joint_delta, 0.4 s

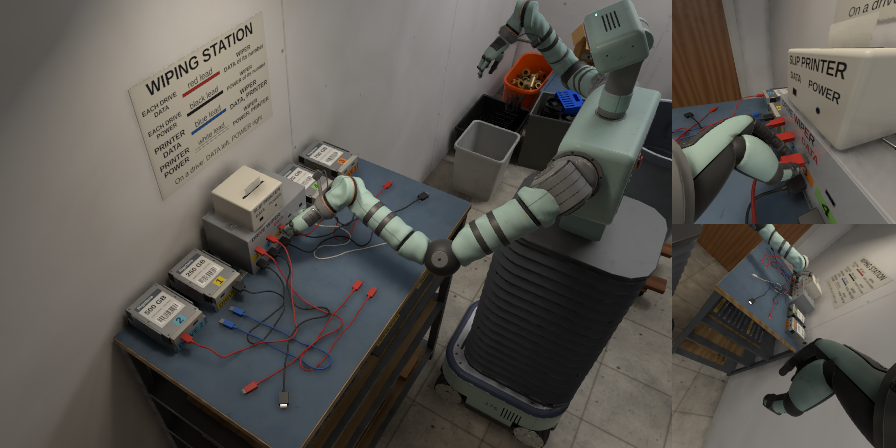R joints 32 59 10 117 130 -121 14, 419 -305 232, 16 -7 -98, 42 91 0, 19, tips 12 17 104, 12 61 105, 6 36 62. L joints 37 40 -7 77 22 -89 141, 635 487 94, 70 2 -72, 2 -100 -1, 4, tips 12 -27 104, 13 -50 106, 6 -38 53. Torso joints 289. Base. Camera -20 1256 1132, 38 -59 -71, -84 -54 0

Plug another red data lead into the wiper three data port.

R501499499498499500500500t500500500i500500500m500500500 L452472506523359601637496t505481493i503518493m500500500 B500500500
